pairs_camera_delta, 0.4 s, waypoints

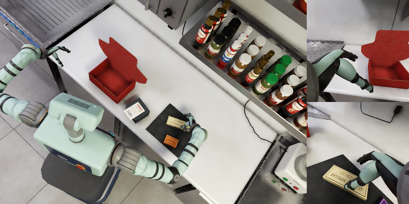R 194 124 1616, -55 14 82, 34 -86 38, 73, tips 13 -2 105, 18 82 106, 4 84 105. L -504 -251 1440, 57 48 67, -25 87 -42, 81, tips 13 10 103, 18 -89 104, 3 -90 105. Base. Camera 1575, 16 -39 -91

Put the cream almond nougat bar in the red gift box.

R: position x=-17 y=+25 z=+68 rotation rx=+0.1 ry=-0.7 rz=-1.9 grip=+1 thumb thumb_x=+0 thumb_y=-2 thumb_z=+0 index index_x=+0 index_y=+1 index_z=+0 middle middle_x=+0 middle_y=-2 middle_z=+0 | L: position x=+0 y=+0 z=+0 rotation rx=+0.1 ry=+0.1 rz=+0.0 thumb thumb_x=+0 thumb_y=+0 thumb_z=+0 index index_x=+0 index_y=+0 index_z=+0 middle middle_x=+0 middle_y=+0 middle_z=+0 | base forward=+0 left=+0 turn_left=+0.0
